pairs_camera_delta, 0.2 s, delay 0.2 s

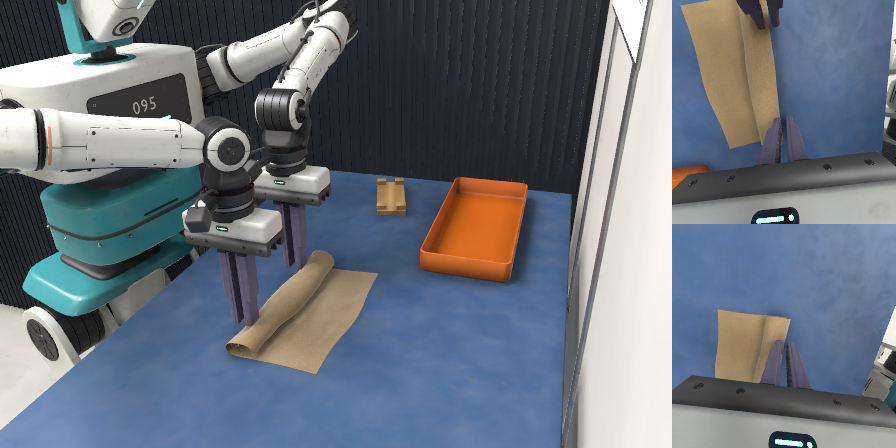R -132 131 814, 4 89 45, -92 -14 36, 10. L -69 59 945, 5 88 46, -92 -14 37, 10. Base. Camera 515, -5 -89 -45

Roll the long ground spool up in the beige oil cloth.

R: position x=+52 y=+8 z=-19 rotation rx=+0.0 ry=-0.1 rz=+0.0 grip=+1 | L: position x=+50 y=+4 z=-22 | base forward=+0 left=+0 turn_left=+0.0
